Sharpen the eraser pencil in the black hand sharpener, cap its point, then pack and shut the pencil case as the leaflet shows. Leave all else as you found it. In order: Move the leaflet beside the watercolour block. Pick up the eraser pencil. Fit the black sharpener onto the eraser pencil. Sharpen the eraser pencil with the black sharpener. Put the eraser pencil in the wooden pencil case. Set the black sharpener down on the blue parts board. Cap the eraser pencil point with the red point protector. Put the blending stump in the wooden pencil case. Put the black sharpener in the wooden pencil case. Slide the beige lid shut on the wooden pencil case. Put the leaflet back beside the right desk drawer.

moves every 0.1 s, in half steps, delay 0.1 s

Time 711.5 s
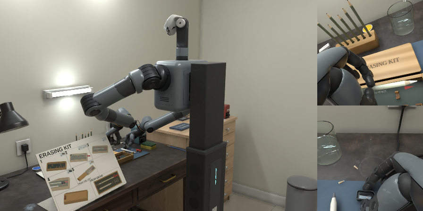C511 R446668759465582455441518579005t516530623i525560625m506545563r486543557e560590748 L434647702517598507594486469000t517463608i524448610m506455563r486457556e423568608

Rt501495500i501506500m500500502r500499501
Ri501508500m500500506r500499505
Rt500497500i501509500m500498507r500498506
Ri501507501m500499507r500498506
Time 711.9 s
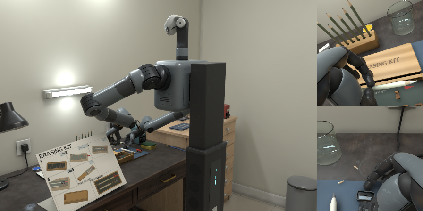C511 R446668759465582455441518579012t517526623i525565624m506544567r487542560e560590748 L434647702517598507594486469000t517463608i524448610m506455563r486457556e423568608

Ri501505501m500500505r500499505
Rm500501504
Rr500500502
hold
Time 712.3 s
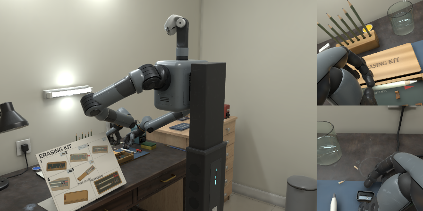C511 R446668759465582455441518579014t517525623i525569624m506544574r487540566e560590748 L434647702517598507594486469000t517463608i524448610m506455563r486457556e423568608

hold
Ri500503501
R500498500
R500482500
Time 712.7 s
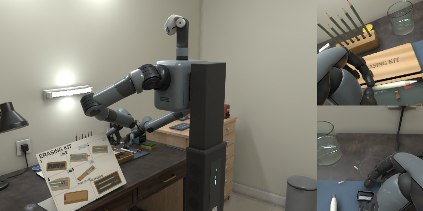C511 R446668759465582455441518579015t517525623i526569625m506544575r487540566e560590748 L434647702517598507594486469000t517463608i524448610m506455563r486457556e423568608

R500464500500496500500t500501500i500498500
R505444498507486501500t500503500i499494499
R514434492513474501500t500501501i500496500
R520436487518460501500t501504500i500495499
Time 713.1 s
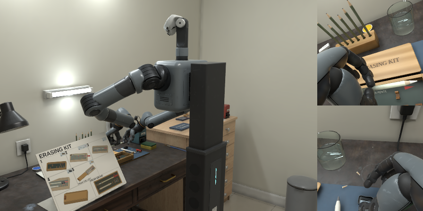C511 R447659759468584456435515575012t517527623i525567625m506544575r487540566e563587751 L434647702517598507594486469000t517463608i524448610m506455563r486457556e423568608

R521444484522452501500t500499500i500501500
R521462484525448502500i500501500
R523480483524448500500
R525492482522448501500e488434536
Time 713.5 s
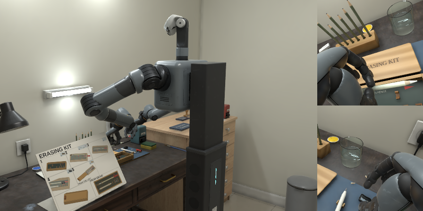C511 R453649756482591462413503549012t517527623i525566625m506544575r487540566e566574761 L434647702517598507594486469000t517463608i524448610m506455563r486457556e423568608

R525496482522448501500e483436531
R526498484524450500500e481440526
R525500482525450502500e477442521
R525504482525450502500e473444519
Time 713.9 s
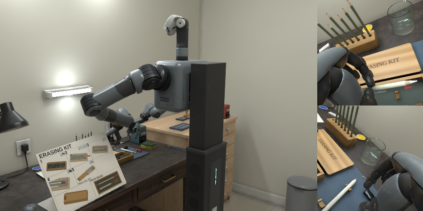C511 R459649753494597475401497513013t517526623i525567625m506544575r487540566e564561768 L434647702517598507594486469000t517463608i524448610m506455563r486457556e423568608

R525510482524450500500e467448515
R526522480522450501500e461456511
R524530480522452501500e457468506
R520530487517462499500e464478503
